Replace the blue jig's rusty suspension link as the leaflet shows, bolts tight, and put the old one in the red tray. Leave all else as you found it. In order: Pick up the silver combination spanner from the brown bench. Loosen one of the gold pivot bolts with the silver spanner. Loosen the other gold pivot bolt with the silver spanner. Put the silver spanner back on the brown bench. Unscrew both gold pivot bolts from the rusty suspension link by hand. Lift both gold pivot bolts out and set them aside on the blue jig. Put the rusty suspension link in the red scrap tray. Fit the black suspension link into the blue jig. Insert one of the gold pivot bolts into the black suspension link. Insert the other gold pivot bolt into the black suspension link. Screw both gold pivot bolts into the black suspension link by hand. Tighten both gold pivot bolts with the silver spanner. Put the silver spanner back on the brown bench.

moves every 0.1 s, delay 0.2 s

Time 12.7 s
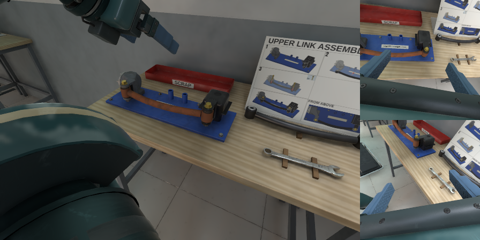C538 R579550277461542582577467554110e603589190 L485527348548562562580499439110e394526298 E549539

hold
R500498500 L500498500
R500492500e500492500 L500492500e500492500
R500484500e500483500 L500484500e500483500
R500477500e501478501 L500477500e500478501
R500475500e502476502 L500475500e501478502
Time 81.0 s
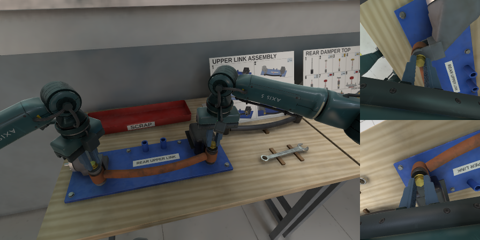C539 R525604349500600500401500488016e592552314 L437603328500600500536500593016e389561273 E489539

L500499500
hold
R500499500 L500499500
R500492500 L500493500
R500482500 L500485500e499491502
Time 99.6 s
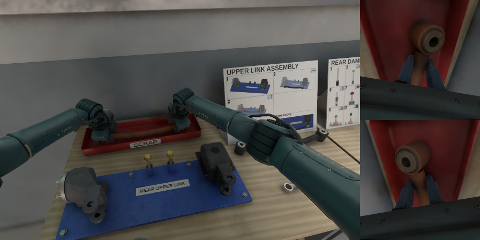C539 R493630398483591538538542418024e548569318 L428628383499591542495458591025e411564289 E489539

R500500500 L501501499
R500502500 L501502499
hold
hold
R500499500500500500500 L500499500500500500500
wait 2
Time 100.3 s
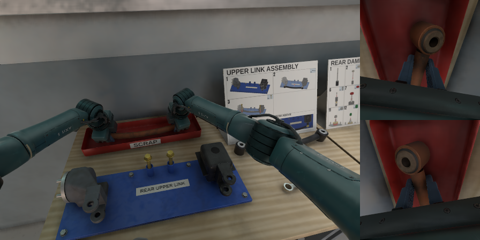C539 R493630398483591538538542418024e548569318 L428628383499591542495458590025e411564289 E489539

hold
R500498499 L500498499
hold
hold
R500498500 L500498500
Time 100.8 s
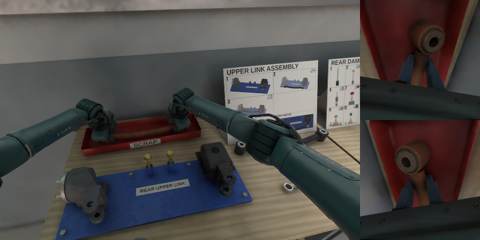C539 R493629398483591538538542418024e548569318 L428628383499591542495458591025e411564289 E489539

R500500500500500500511 L500500500500500500511
hold
L500500500
hold
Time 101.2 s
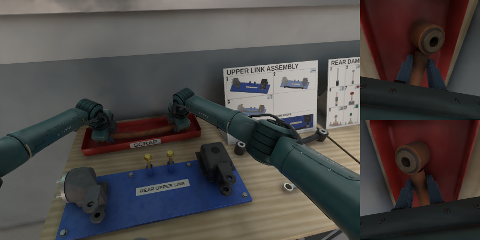C539 R492629398483591538538542418030e548569318 L428628383499591542495458590033e411564289 E489539

R501499499 L500499499
R502493496500501500500 L501494496500501501500
R504485493 L501486492
R506474488 L500476487
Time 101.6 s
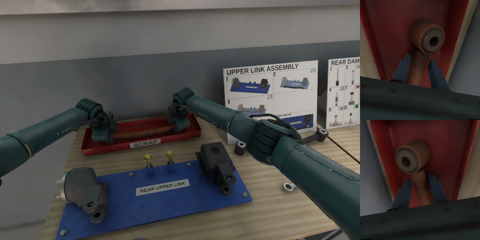C539 R493629398483591538538542418035e549569318 L428628383499591542496458591036e411564289 E489539

R508465484 L501468484
R513462481 L505464482
R518463478500501500500 L510465479
R525464474 L516464474500501500500
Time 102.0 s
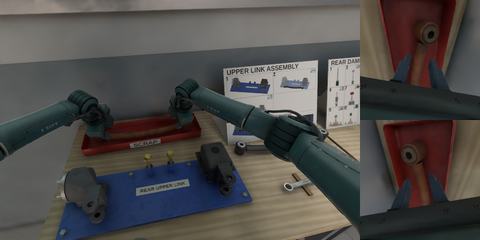C539 R496616392483591539537542418035e559567319 L429616377498591542497457590036e403559286 E489539

R529466471500501500500 L521465471
R530469472 L522469473500501500500
R527474475 L520474477
R519481482499501500500 L515482483
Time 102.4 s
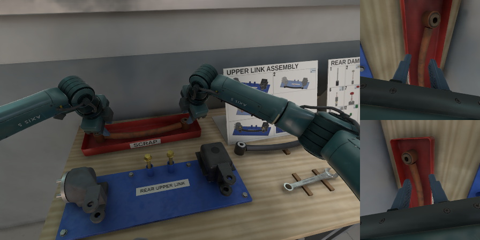C539 R507601380484590540536543417035e576564318 L437601365499590543498457590036e395553282 E489539

R511488489 L509489489
R505495495 L504496495
R502499499500500500500
hold
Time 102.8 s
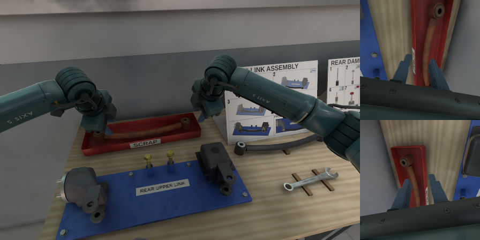C539 R514594373484590539535543417035e586561315 L443594358499590543498457590036e393550281 E489539

hold
hold
B500498500
B499496500
B498493500
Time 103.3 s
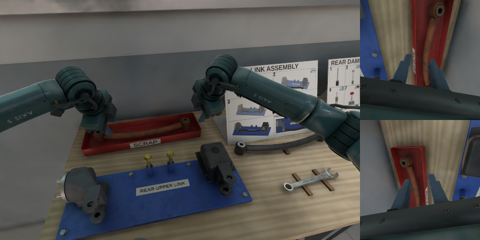C539 R515594373484590540535543417035e587561314 L443594358499590543498457590036e393550281 E489539

B498490500
B498487500
B497484500
B496482500
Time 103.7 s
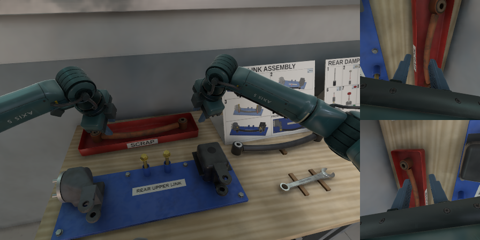C539 R515594373484590540535543417035e586561315 L443594358499590543498457590036e392550281 E489539

B496480501
B496477501
B495475500
B494473500
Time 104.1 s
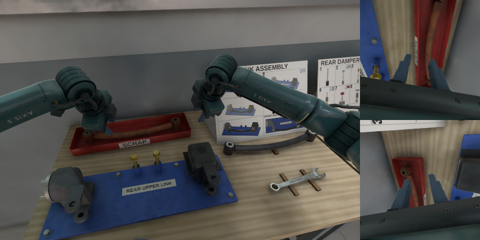C539 R515594373484590540535543417035e586561314 L443594358499590543498457590036e392550281 E489539

B494471500
B494469501
B494467501
R500500500 B493466500
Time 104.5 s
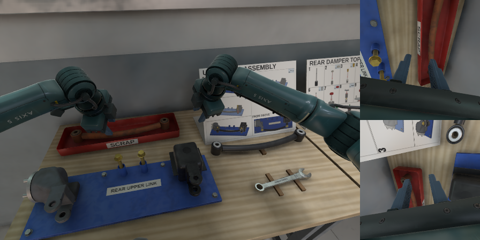C539 R515594373484590540535543417035e585561315 L443594358499590543498457590036e391550281 E489539

B493465500
B493464501
B492462501
B492462500
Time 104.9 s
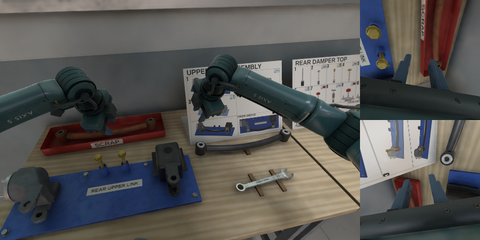C539 R515594373484590540535543417035e585561315 L443594358499590543498457590036e391550281 E489539

B492461500
B493461501
B493461501
B492461500
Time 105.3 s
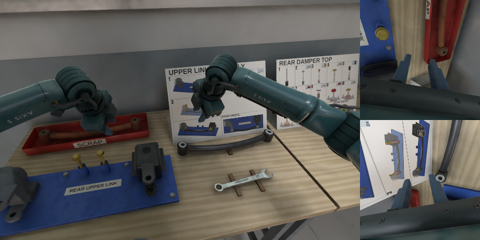C539 R515594373484590540535543417035e585561314 L443594358499590543498457590036e391550281 E489539

B492462500
B492462501
B493463501
B493464501
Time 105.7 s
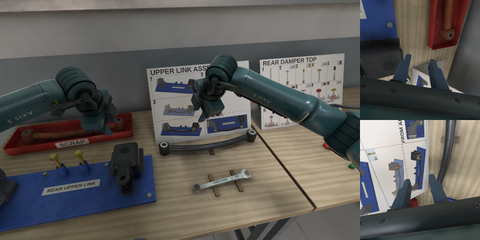C539 R514594373484590540535543417035e585561315 L443594358499590543498457590036e391550281 E489539

B493465500
B493466500
B493468500
B494470501
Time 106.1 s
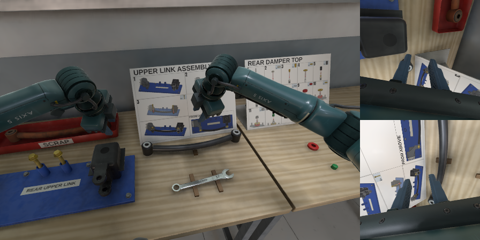C539 R515594373484590540535543417035e585561315 L443594358499590543498457590036e391550281 E489539

B495471501
B495473500
B495475500
B495478500
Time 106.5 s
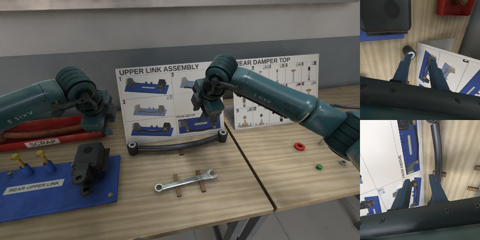C539 R515594373484590540535543417035e585561314 L443594358499590543498457590036e392550281 E489539

B496480501
B497483500
B497485500
B497488500
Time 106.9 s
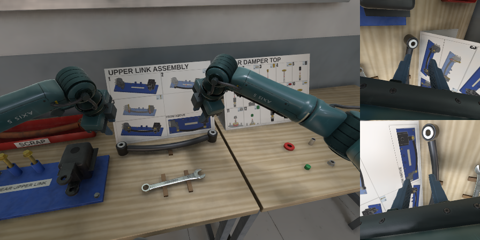C539 R515594373484590540535543417035e586561314 L443594358499590543498457590036e392550281 E489539

B498491500
B499494500
B499496500
hold
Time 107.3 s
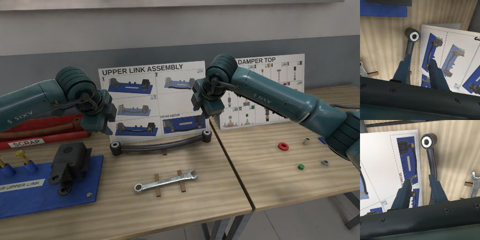C539 R514594373484590540535543417035e586561315 L443594358499590543498457590036e393550281 E489539

hold
hold
hold
hold
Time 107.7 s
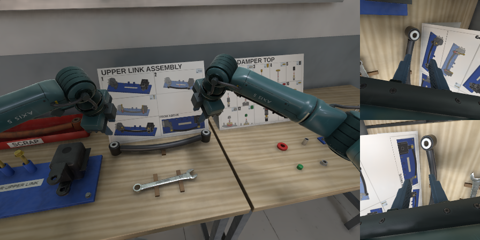C539 R515594373484590540535543417035e587561315 L443594358499590543498457590036e393550281 E489539

R501508501 L501508501
R502518501 L502517502
R505529502500501500500 L504527503500501500500
R506534503 L505533505
R505536503499501500500 L505536505500501500500
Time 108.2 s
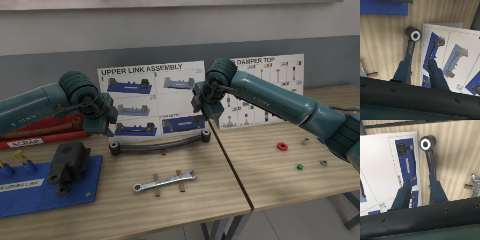C539 R515597374484590540535543417035e587563314 L443597359499591542498457590036e394551281 E489539

R505535503 L505533504
R504527502 L504525503500501500500
R503517501 L503516502
R501508501 L501508500
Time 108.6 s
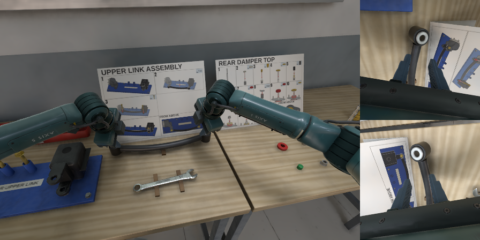C539 R517613375484591539534542416035e588569311 L445612361499591542499458591036e397559282 E489539

L500502500
hold
hold
R497505502 L502505502
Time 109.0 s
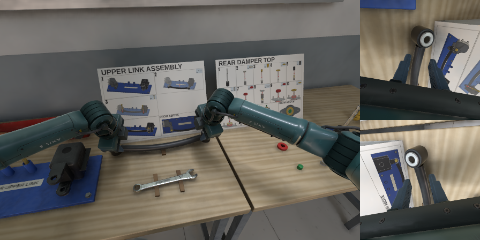C539 R518618375484591539534542416035e588570310 L446617361500591542500458591036e398561282 E489539

R494512503 L504511504
R493518504 L506517506500499500500
R493519506 L507519506
R494518507 L504518507
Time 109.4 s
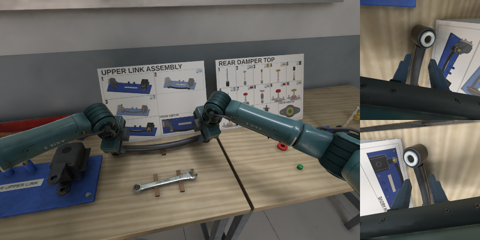C539 R516621376484591539534542416035e587571311 L447620363500591542500458591036e399562283 E489539

R495516506 L501515507
R497514505 L500513505
R498510504 L501510504
R500505502 L500505503
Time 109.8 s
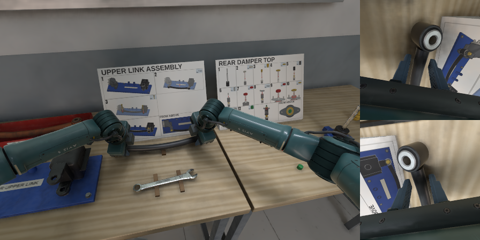C539 R514629379484591539534542416035e582574311 L449627366499591542499458591036e404566284 E489539

R500502501
hold
hold
R500499500500499500465 L500500500500500500465
hold
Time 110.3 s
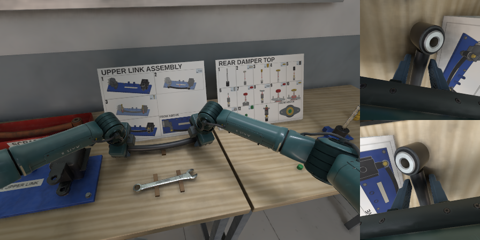C539 R513631380484591539534542416035e581576311 L449629367499591543499457591036e405567285 E489539

hold
hold
hold
hold
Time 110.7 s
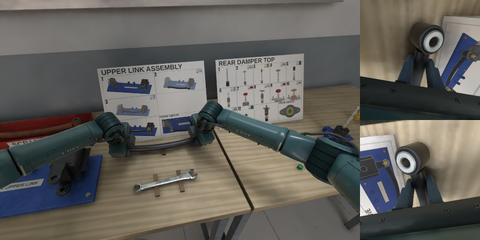C539 R513631380484591539535542416024e581575311 L449629367499590543499457590025e405567285 E489539

R500491500 L500491499e498493502
R500481499 L500482498e495488502
R500469495 L500470495
R500463487 L499463487
R499463476e515487499 L499463476
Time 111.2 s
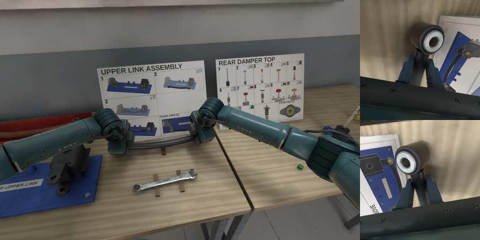C539 R514626379484591538535542416024e581574311 L449625366500591542498458591025e404564285 E489539

R499468465e518489496 L499468466
R499472459e517492495 L498472459
R499474456e516494494 L498474457
R499475455e513495495 L498475456
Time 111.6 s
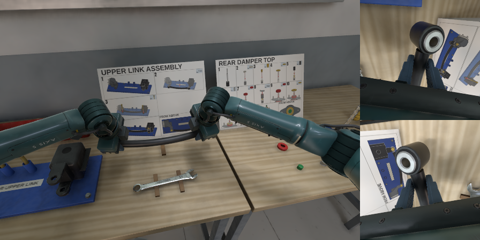C539 R513612367484591539535542416024e587570311 L448611354499590543499457590025e396558281 E489539

R499476455e510495496 L498476456
R499477458e507495498 L498477458
R499479462e505495499 L498479463
R500485472e503496500 L499485473
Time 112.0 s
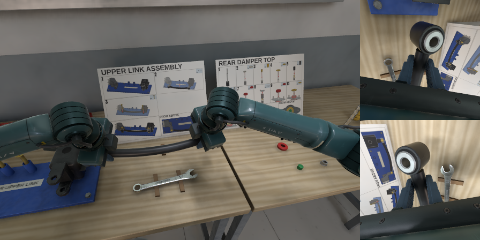C539 R513602348484591539534542416024e593567309 L448600334499590543499457590025e386554273 E489539

R500490482 L499490483
R500495492 L499495492
R500497498501500500500
hold
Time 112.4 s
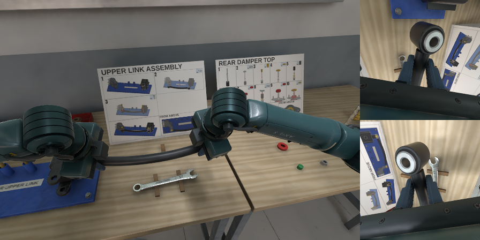C539 R513596337484591538534542416024e594566309 L448595324499591542499458591025e382551268 E489539

L500498500
hold
B500502500
B500504500
B500507500
B499510500
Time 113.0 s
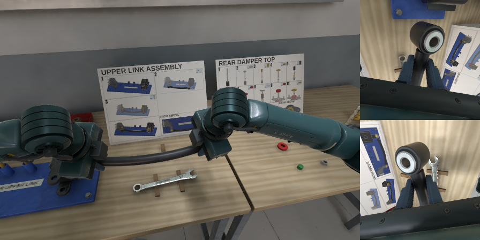C539 R512596337484591539534542416024e593566309 L448595324499591542499458591025e382551268 E489539

B499513500
B499515500
B499518500
B499520499
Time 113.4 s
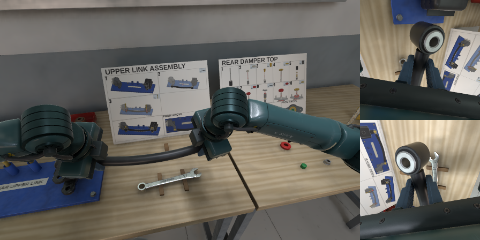C539 R512596337484591539534542416024e594566309 L448595324499591542499458591025e382551268 E489539

B499523499
B499525500
B498527500
B498529499
